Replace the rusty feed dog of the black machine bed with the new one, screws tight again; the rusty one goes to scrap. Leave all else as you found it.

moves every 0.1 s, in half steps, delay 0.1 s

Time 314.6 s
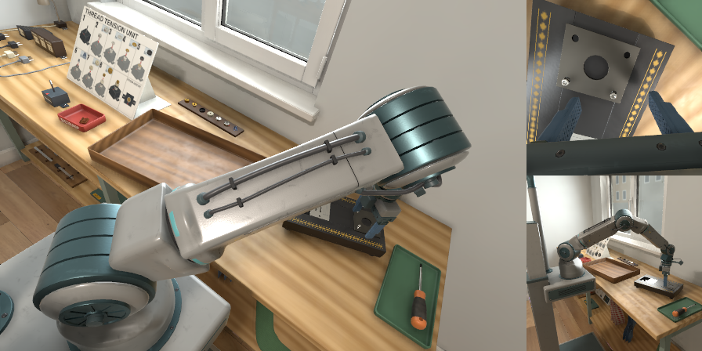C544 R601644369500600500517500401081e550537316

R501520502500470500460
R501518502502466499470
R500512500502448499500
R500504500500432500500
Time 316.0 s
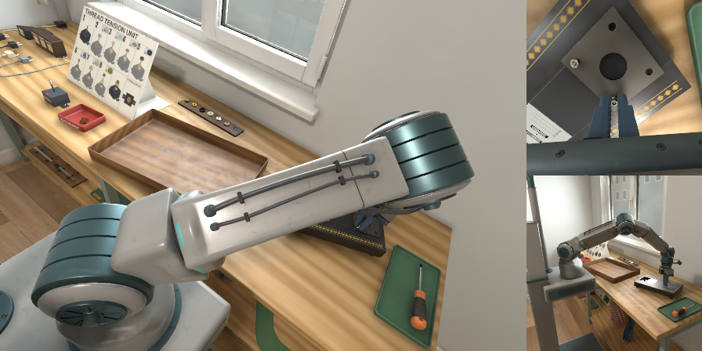C544 R601648369500600501564500423008e553542313

R500490500
R499486498
R492484501
R459486512
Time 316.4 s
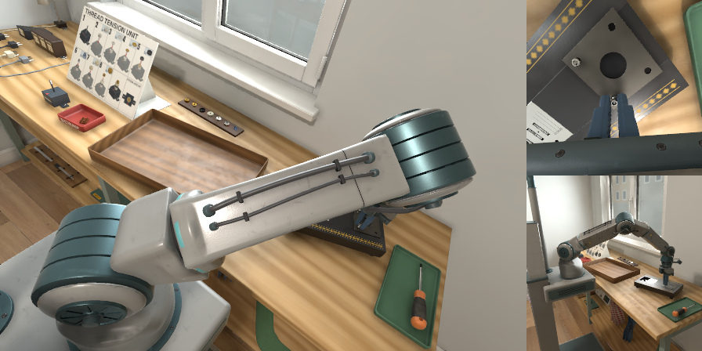C544 R601647369500600501564500423008e553541312

R423490522
R401496526
R396502526
R408512523
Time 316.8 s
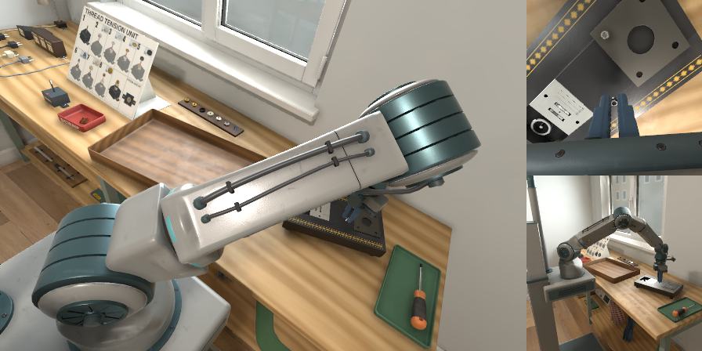C544 R588645373501600501564500423008e548533314

R426518518
R457514510
R483504505
hold
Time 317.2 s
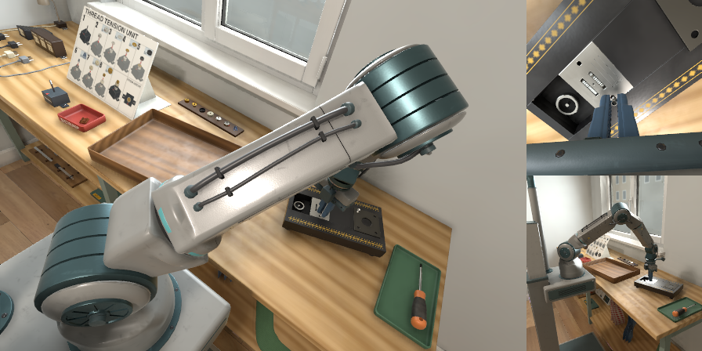C544 R572647377500600500564500423007e544529319

hold
R502504499
R503506501
R503510501
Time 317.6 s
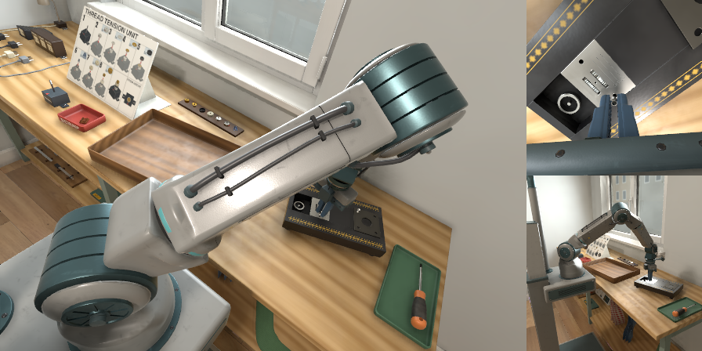C544 R572648377500600501564500423007e544529319

R500510500
R499510498
R499508498500508500500
R500506500500546500500
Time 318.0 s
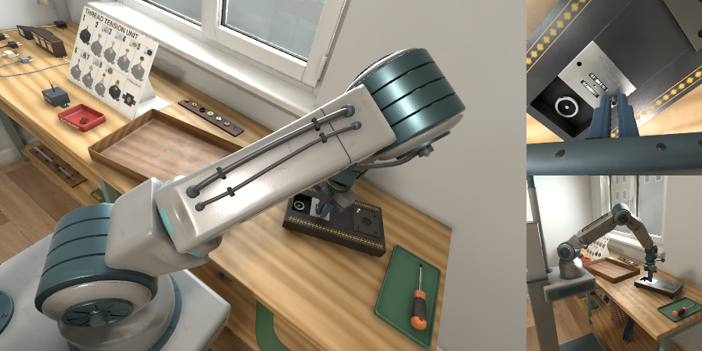C544 R572650377500600501564500423007e544530319

R500502500500588500500
R500502500500610500500
R500502500500616500500
R500502500498616501500
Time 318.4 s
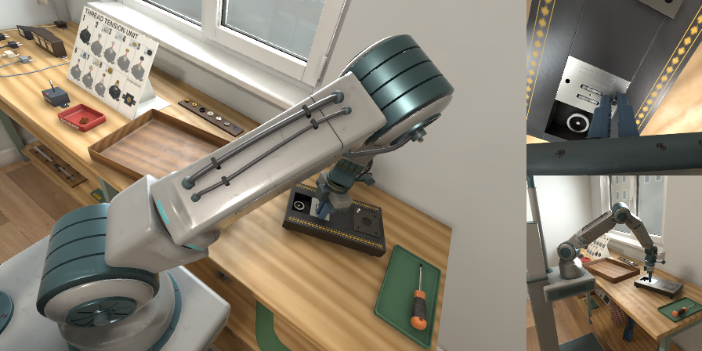C544 R572650377500600501517501402007e541528324

R500502500498616501500
R500502500500614500500
R500502500500614500500
R500502500500616500500
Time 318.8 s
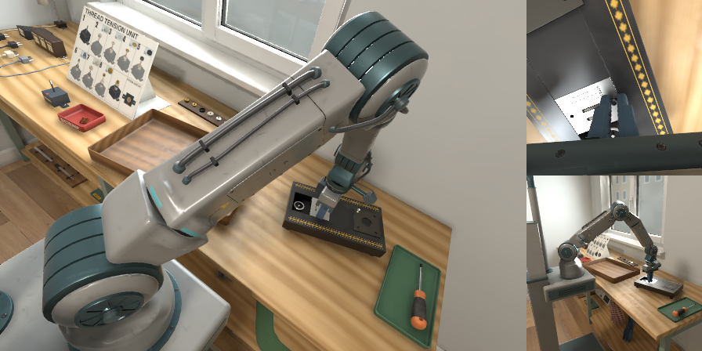C544 R572650376500600501447501415007e536526331

R501502502500616500500
R501502502500616500500
R501502502500616500500
R501502502500616500500
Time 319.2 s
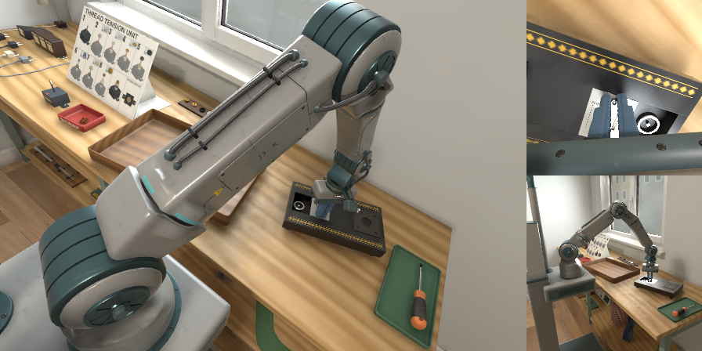C544 R572650376500600501402500481007e530525338

R501502502500614500500
R501502502500614500500
R501502502500616500500
R501502502500616500500
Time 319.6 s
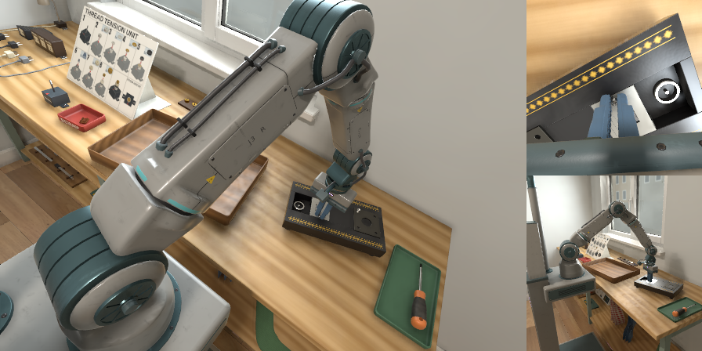C544 R572650377500600501426500567007e524525345

R503502501500616500500e468510540
R503502501500614500500
R503502501500614500500
R502502499500616500500
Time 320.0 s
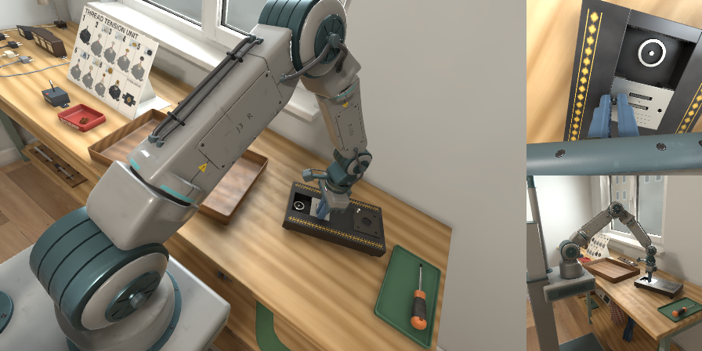C544 R572650377500600501490499599007e518526352

R502502499500616500500
R502502499500616500500
R502502499500616500500
R502502499498616501500
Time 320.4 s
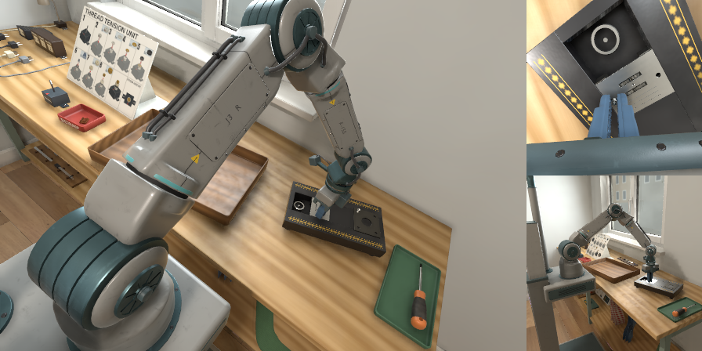C544 R572650377500600501574499568007e512529359

R500502500498614501500
R500502500499614498500
R500502500499616498500
R499502498500616500500
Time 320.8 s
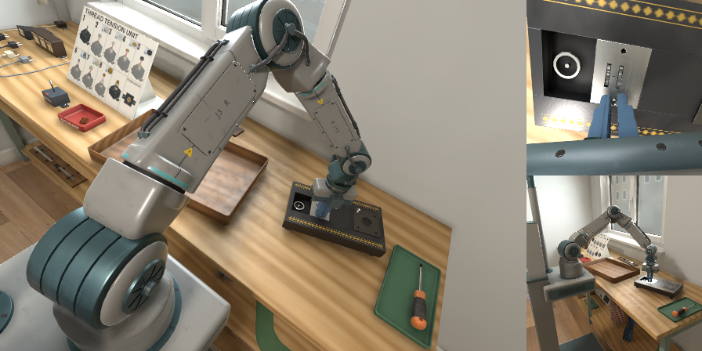C544 R572650377500600501600500502007e507534365

R499502498498616501500
R499502498498614501500e473534530
R499502498498608501500
R499502498500570500500
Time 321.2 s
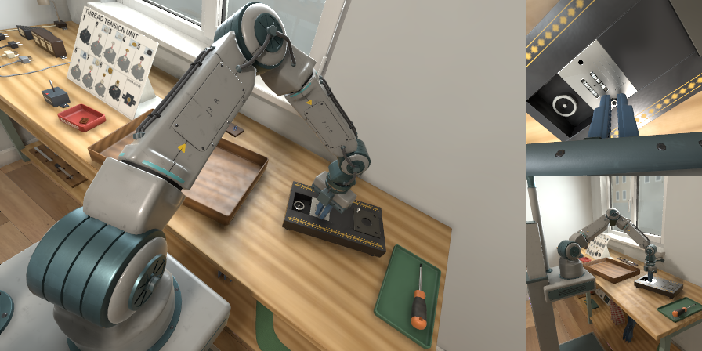C544 R572650377500600501561501421007e502539371

hold
R500502500500504500500
hold
hold
R500502500500500500510
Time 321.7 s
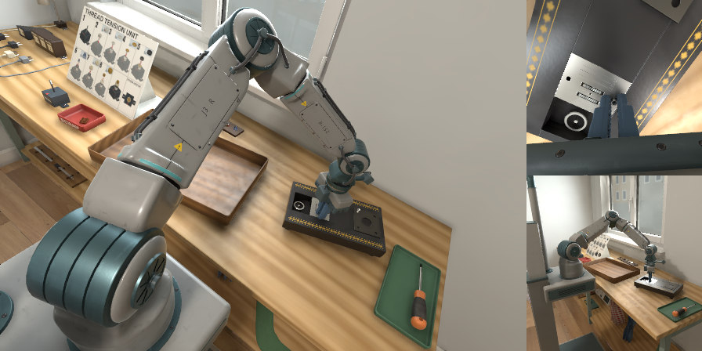C544 R572650377500600501534501406007e500542373

R500502500500500500509
hold
hold
R500498500500492500500
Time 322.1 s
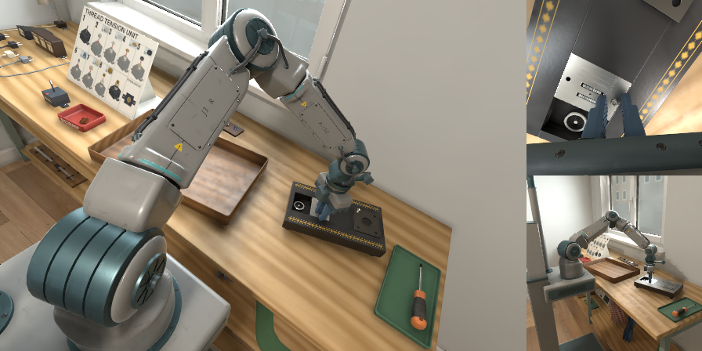C544 R572651377500600501533501406016e500542373

R500498500500454500500
R499500498500410500500
R499500498500388500500
R500500500500384500500
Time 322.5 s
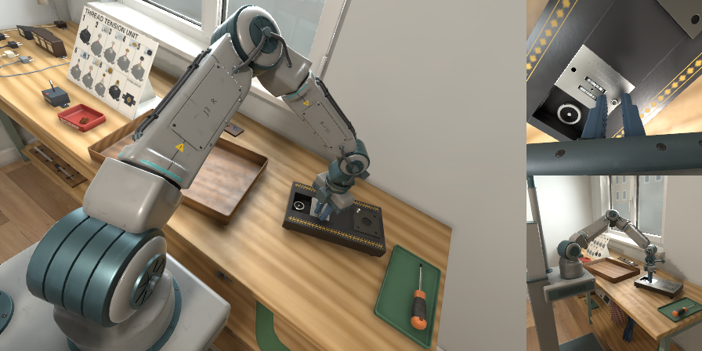C544 R572651377500600501561501421016e502539371

R501498502500384500500e521478477
R500498500500384500500
R500500500500384500500
R499500498500384500500
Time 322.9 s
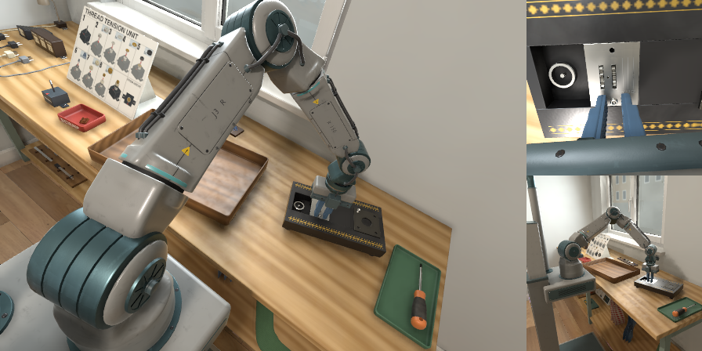C544 R572651377500600501600500492016e506534366

R500500500500384500500
R500498500500384500500
R500498500500384500500
R500500500500386500500
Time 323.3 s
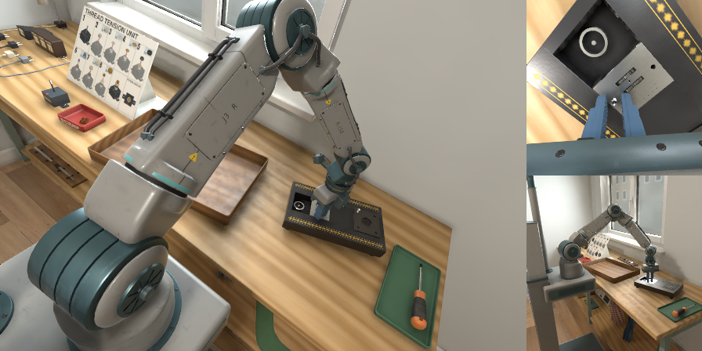C544 R572651377500600501573499568016e512530359

R500500500500386500500
R500500500500384500500
R500498500500384500500
R500500500498384501500
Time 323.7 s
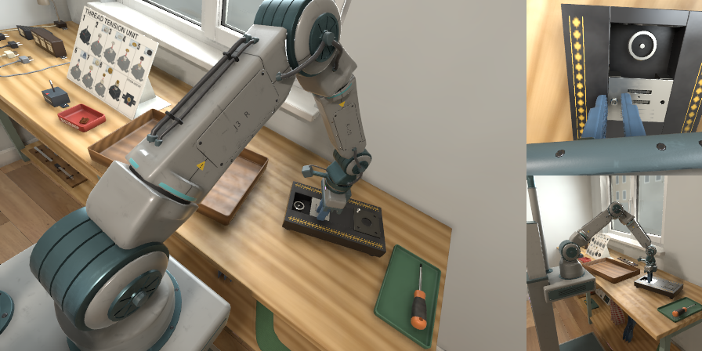C544 R572650377501600501499499600016e518526352

R500500500500384500500
R500500500500386500500e525494471
R499498498500386500500
R498500501500384500500
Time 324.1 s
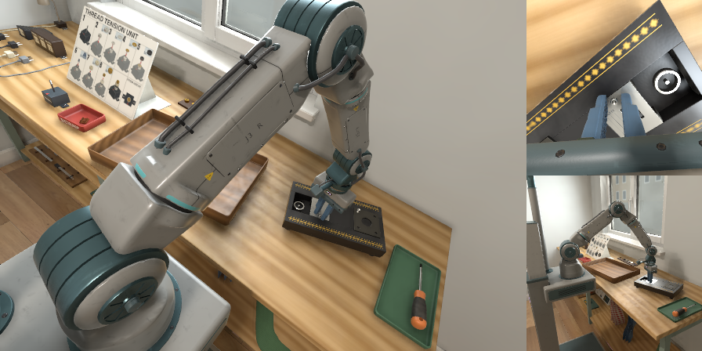C544 R572650377501600501425500567016e524525345

R500500500500384500500
R500500500500384500500
R500500500500384500500
R500500500500386500500
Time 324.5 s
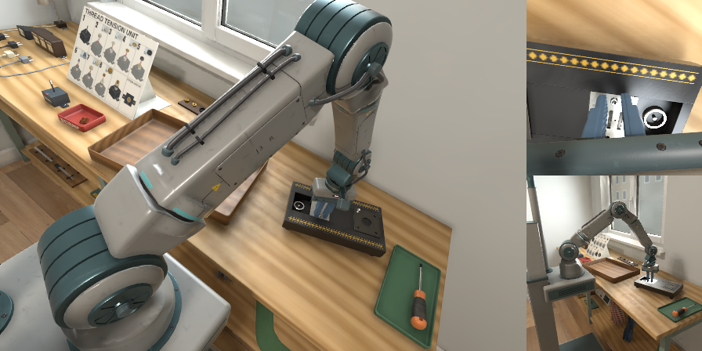C544 R572650377500600501401501489016e530524338

R502500499500386500500
R500500500500384500500
R500500500500384500500
R500500500500384500500
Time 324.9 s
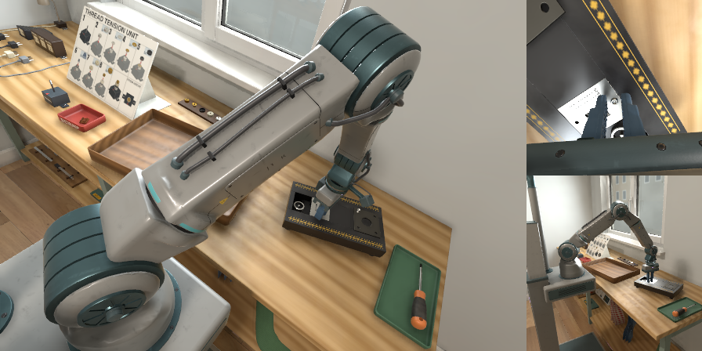C544 R572650377500600501441501420016e536526331

R500500500500386500500
R500500500500394500500e521510470
R500500500500430500500
hold
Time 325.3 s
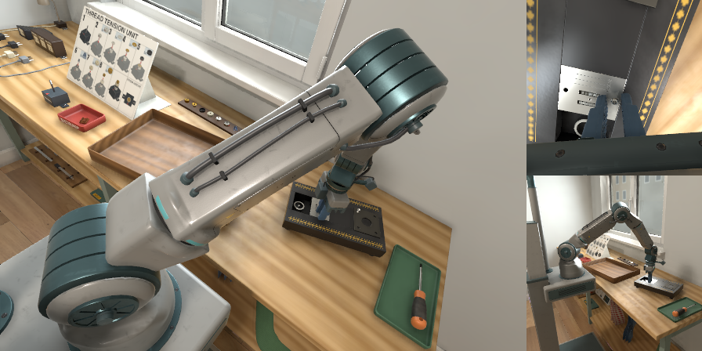C544 R572650377500600500517500401016e541528324

hold
hold
R500500500500500500484
hold
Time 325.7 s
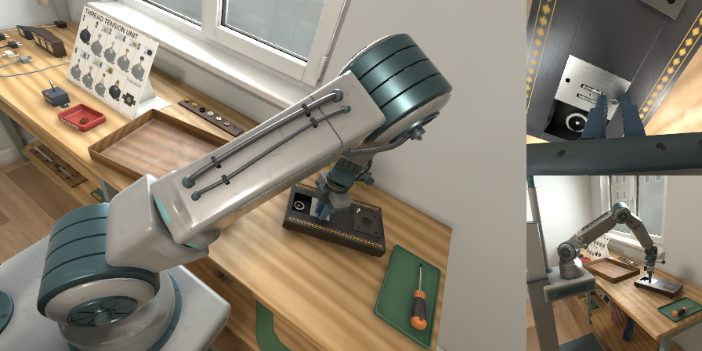C544 R572650377500600500529500404016e542529323

hold
hold
R500500500500524500500
R500500500500568500500
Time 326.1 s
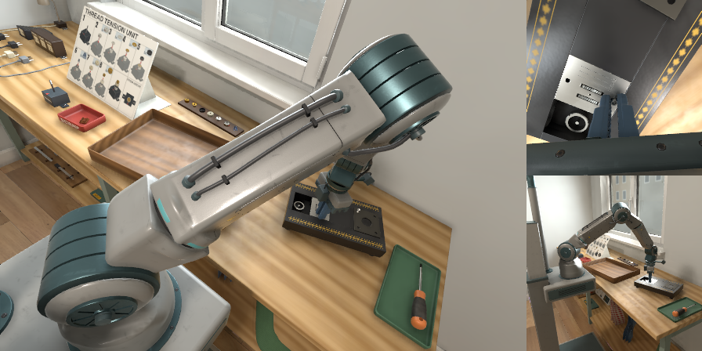C544 R572650377500600500528500404007e542529323

R500500500500600500500
R500500500500610500500
R498500501500610500500
R498500501500610500500
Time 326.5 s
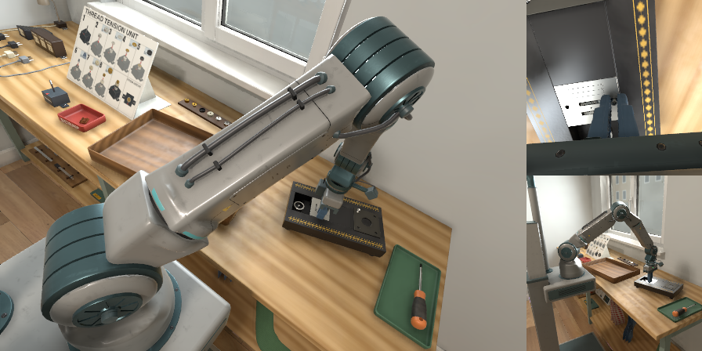C544 R572650377500600501460500408007e538527328

R500500500500610500500
R500500500500610500500
R500500500500612500500
R500500500500612500500
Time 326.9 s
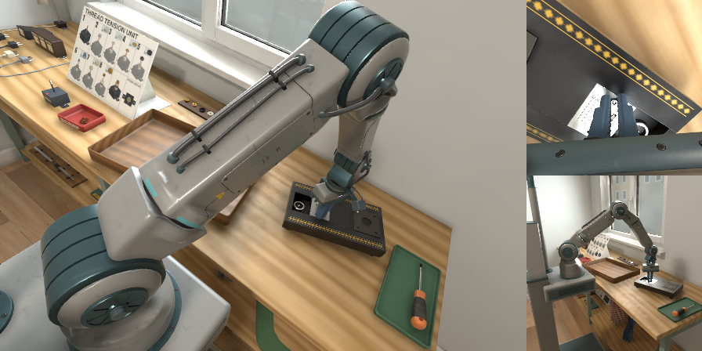C544 R572650377500600501407500464007e533525335

R500500500500610500500
R500500500500610500500
R500500500500610500500
R500500500500612500500
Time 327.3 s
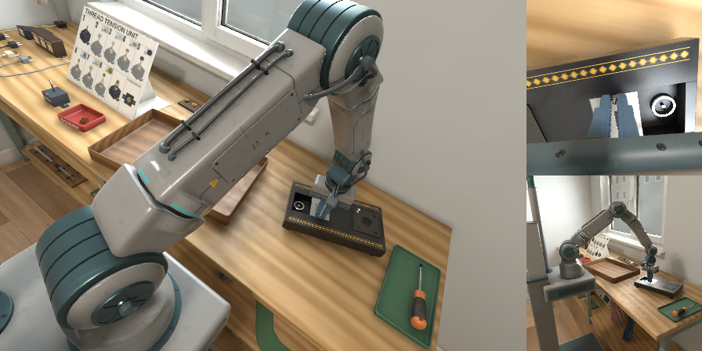C544 R572650377500600501409500542007e527524342

R500500500500612500500
R500500500500610500500
R500500500500610500500e468510540
R500500500500610500500
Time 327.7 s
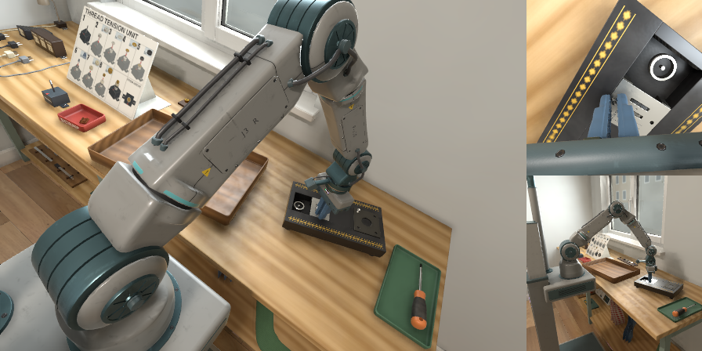C544 R572650377500600501457499590007e521525348

R500500500500610500500
R500500500500612500500
R500500500500612500500
R500500500500610500500
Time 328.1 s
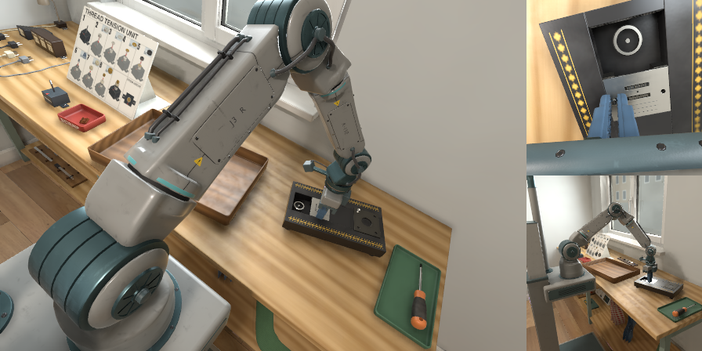C544 R572650377500600501544499590007e515528356

R500500500500610500500
R500500500500610500500
R500500500500612500500
R500500500501612502500
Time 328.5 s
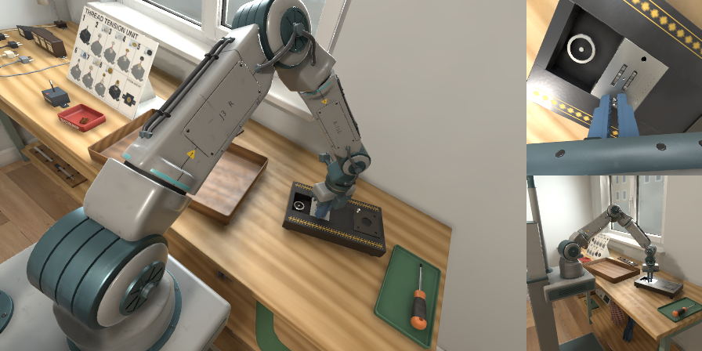C544 R572651377500600501595499531007e510531362

R499500498500610500500
R499500498498610501500
R499500498498612501500
R499500498500612500500
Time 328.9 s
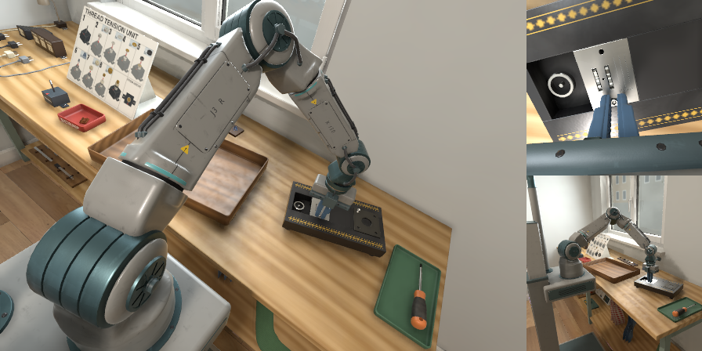C544 R572651377500600501589500454007e505536368

R499500498500610500500
R499500498500610500500e478532526
R500500500498588501500
R500500500498546501500
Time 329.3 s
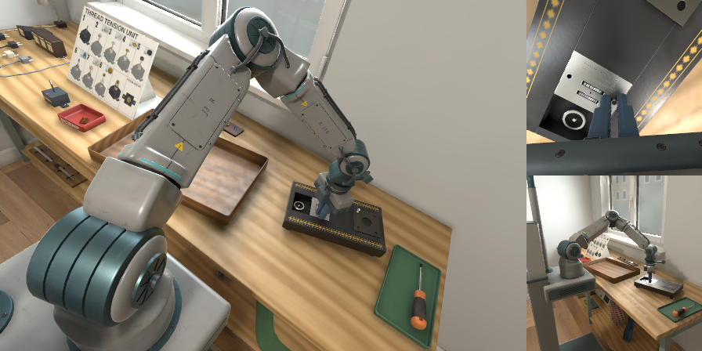C544 R572651377500600502530501405007e500541373

hold
hold
R500500500500498500510
R500500500500500500509
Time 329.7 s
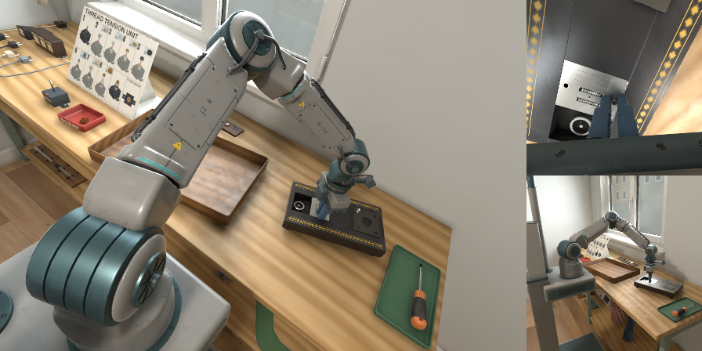C544 R572651377500600501519501402007e499543374

hold
hold
R499500498500492500500
R499500498500454500500
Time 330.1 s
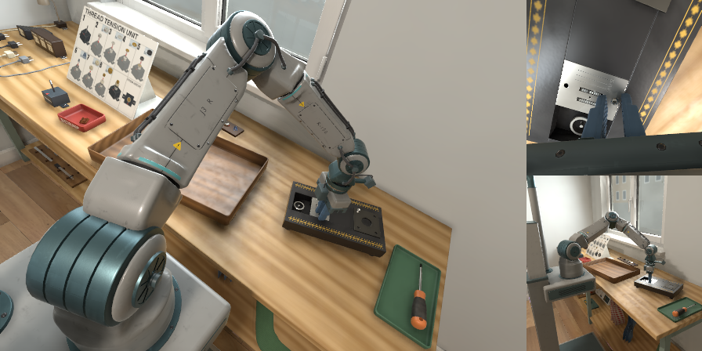C544 R572651377500600501519501402016e499543374

R500500500500416500500
R500500500500394500500
R500500500500388500500
R500498500500388500500e521476477
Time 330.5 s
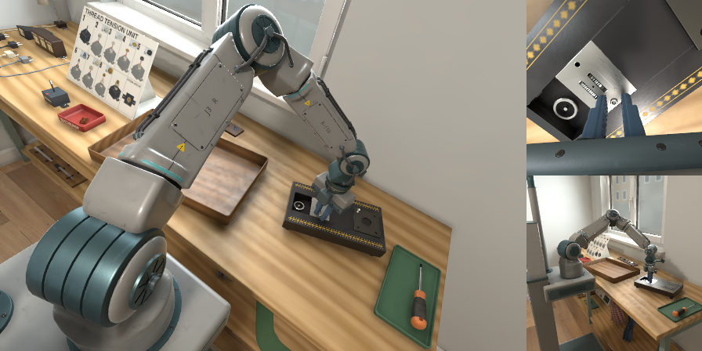C544 R572651377500600501571500430016e502540371

R500498500500390500500
R500500500500390500500
R500500500501388502500
R500500500501388502500
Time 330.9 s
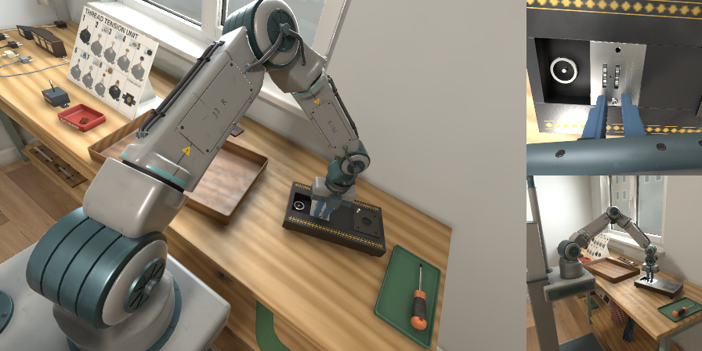C544 R572651377500600501600500492016e506534366

R500498500502388499500
R500500500502390499500
R500500500500390500500
R500500500500390500500e522488474
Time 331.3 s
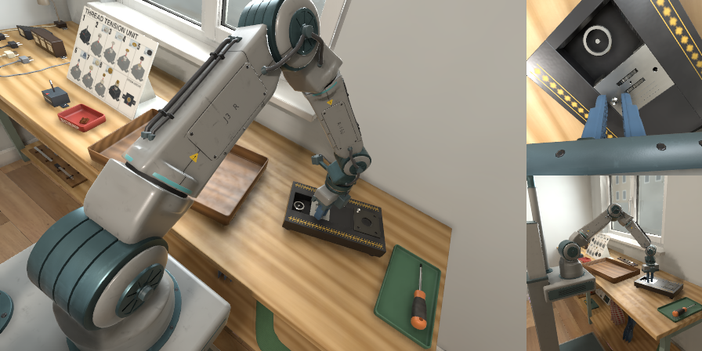C544 R572651377500600501569499573016e512530359

R500498500500388500500
R499500498500388500500
R500500500500388500500
R500500500500390500500
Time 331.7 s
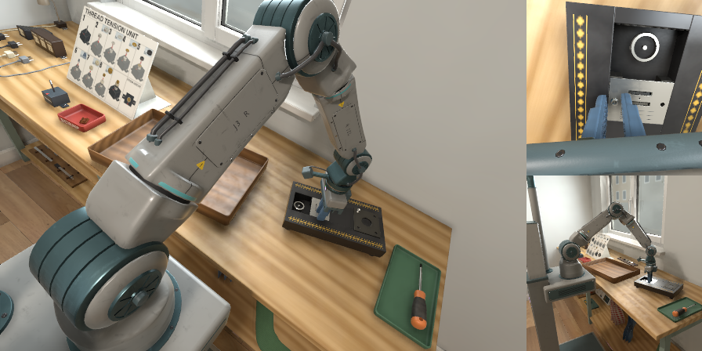C544 R572651377500600501495499600016e517527354

R500498500500390500500
R500500500500390500500
R500500500500390500500
R500500500500390500500
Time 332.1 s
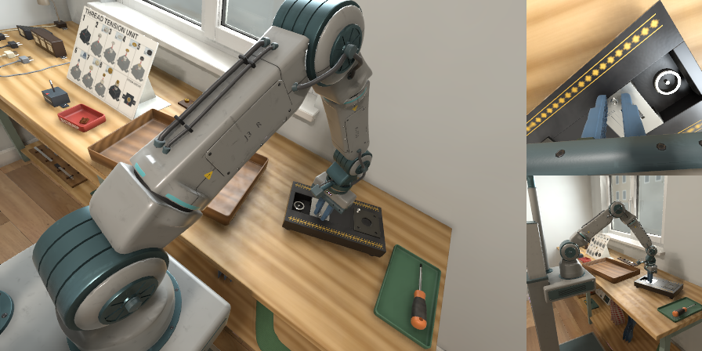C544 R572651377500600501425499567016e523525347

R500498500500388500500
R500500500500388500500
R500500500500390500500
R500500500500390500500
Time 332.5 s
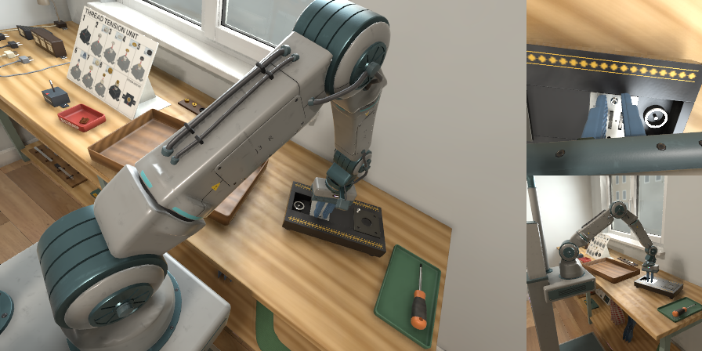C544 R572650377500600500400500493016e529525340

R500500500502390499500
R500500500502390499500
R499500498500390500500
R500500500500388500500
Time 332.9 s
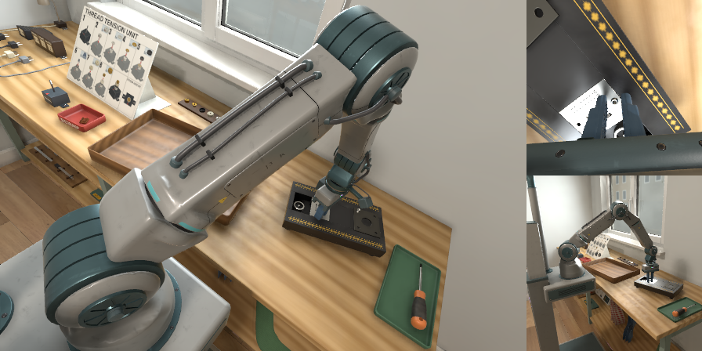C544 R572650377500600501435501424016e534525333

R500500500500388500500
R500500500500390500500e521510472
R500500500500398500500
R500500500500434500500
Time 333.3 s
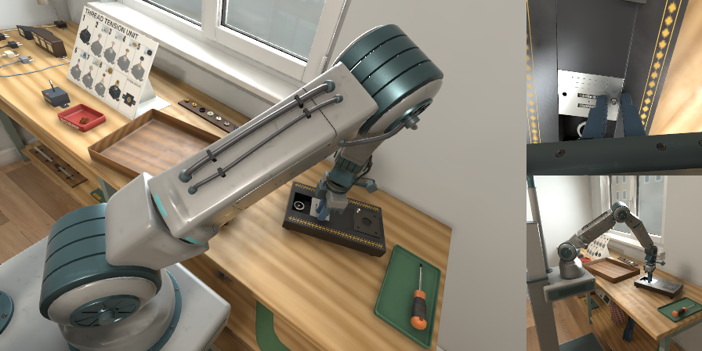C544 R572650376500600500500500400016e540527326

R500500500500474500500
hold
hold
R500500500502500499484
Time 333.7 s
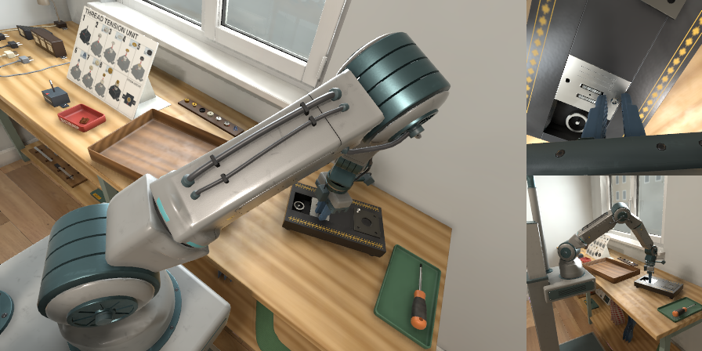C544 R572650377500600500529500404016e541528324

hold
R498500501500500500500
hold
R498500501500508500500
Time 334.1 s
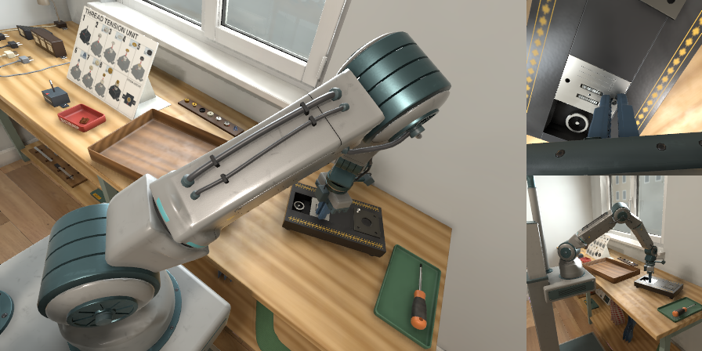C544 R572650377500600501529500404007e541528324

R498500501500544500500
R498500501501584502500
R498500501501608502500
R498500501500612500500
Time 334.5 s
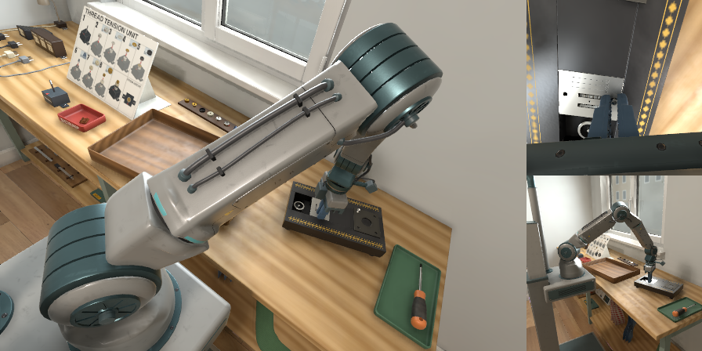C544 R572650377500600501490501401007e539527326

R498500501498612501500
R498500501498610501500
R498500501501610502500
R500500500500612500500
